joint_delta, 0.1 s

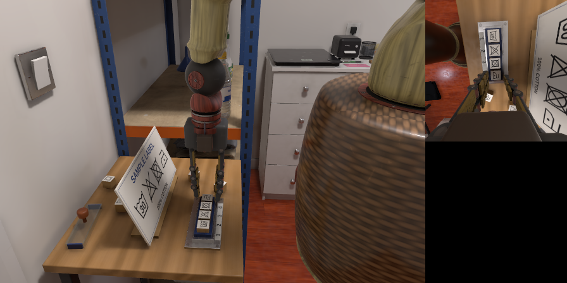R joints -5 16 64 95 4 5 -112, 405 34 55, 0 1 -100, 92 39 0, 38. Torso joints 445. Camera 116 547 483, 42 -79 -45, -88 -47 -1

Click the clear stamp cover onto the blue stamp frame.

R481472467523464537549506
